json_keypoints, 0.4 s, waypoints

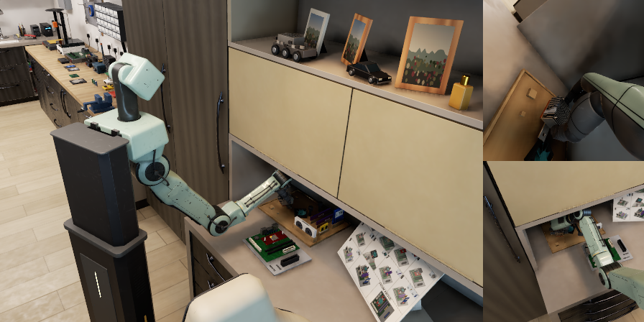R 773 -161 82, 43 -22 -87, 60 79 9, 34, tips 20 18 149, 19 89 150, 8 54 76, -13 51 67. Base. Camera -702 -895 1148, 73 49 -47, 56 -83 1
{"arm": {"points": [721.0, -134.1, 186.6, 756.4, -182.7, 79.2, 789.1, -139.6, 84.2], "thumb": [19.8, 18.1, 148.7], "index": [19.3, 89.0, 149.8], "middle": [8.3, 54.1, 76.0], "ring": [-13.4, 51.0, 67.5]}, "base": [0.0, 0.0, 0.000]}

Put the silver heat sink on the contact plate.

{"arm": {"points": [615.4, -167.2, 228.2, 645.7, -209.1, 118.2, 679.6, -192.8, 128.2], "thumb": [20.5, 42.3, 144.6], "index": [22.5, 65.5, 144.7], "middle": [8.4, 54.4, 75.9], "ring": [-13.3, 50.7, 68.0]}}
